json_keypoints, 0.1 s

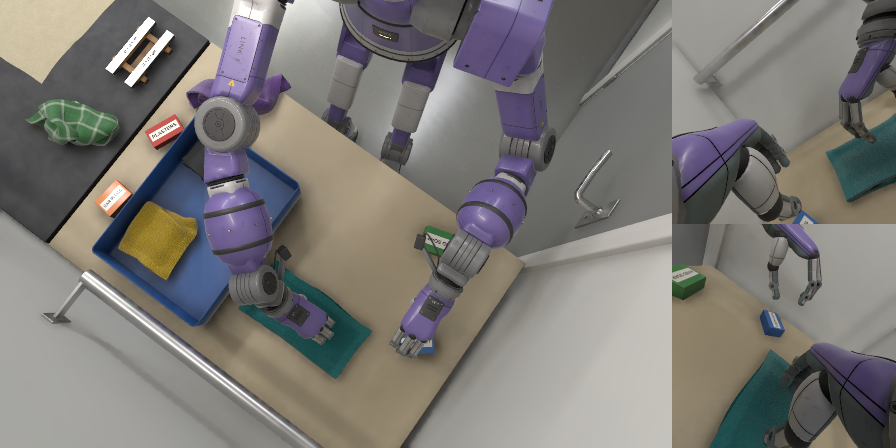R 600 54 59, 1 2 -100, 26 96 2, 54, tips 15 12 124, 21 81 125, 4 81 125, -12 81 122. L 566 241 124, 40 -6 -91, -90 15 -41, 39, tips 15 -20 125, 21 -74 125, 4 -74 125, -12 -75 122. Base. Camera 574 100 1302, -14 -5 -99, -36 93 0
{"right": {"points": [599.2, 51.7, 179.2, 590.7, 18.2, 58.4, 610.2, 89.9, 60.0], "thumb": [15.3, 12.1, 124.5], "index": [21.3, 81.2, 125.2], "middle": [3.8, 81.4, 124.9], "ring": [-12.2, 81.3, 121.6]}, "left": {"points": [517.6, 248.3, 233.6, 538.9, 245.3, 111.8, 592.4, 236.4, 135.9], "thumb": [14.7, -19.9, 124.7], "index": [20.9, -74.2, 125.1], "middle": [4.1, -74.2, 125.5], "ring": [-12.4, -74.5, 121.6]}, "base": [0.0, 0.0, 0.000]}

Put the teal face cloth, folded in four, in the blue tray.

{"right": {"points": [598.7, 50.3, 167.5, 590.0, 16.7, 46.7, 609.6, 88.6, 48.3], "thumb": [15.4, 11.8, 124.5], "index": [21.3, 81.4, 125.2], "middle": [3.8, 81.5, 124.9], "ring": [-12.2, 81.5, 121.6]}, "left": {"points": [517.8, 248.2, 233.6, 538.8, 245.2, 111.8, 592.6, 236.2, 135.9], "thumb": [14.8, -18.9, 125.0], "index": [20.8, -74.2, 125.0], "middle": [4.1, -73.9, 125.0], "ring": [-12.4, -74.7, 121.6]}}
